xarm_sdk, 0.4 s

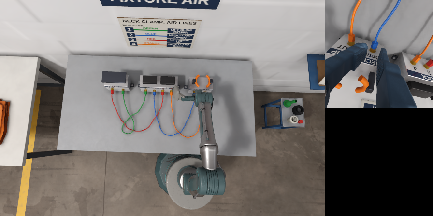R 522 -183 130, 26 -9 -96, 32 95 0, 25. Base. Camera 332 99 1310, 16 -6 -99, -33 -95 0
arm.set_servo_cartesian([521.7, -182.9, 130.1, 179.9, 16.2, 161.3])
arm.set_gripper_position(232)
base.move(0.0, 0.0, 0.0)

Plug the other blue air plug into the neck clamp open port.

arm.set_servo_cartesian([476.8, -165.2, 178.9, 179.9, 15.8, 161.3])
base.move(0.1, 0.1, 0.0)
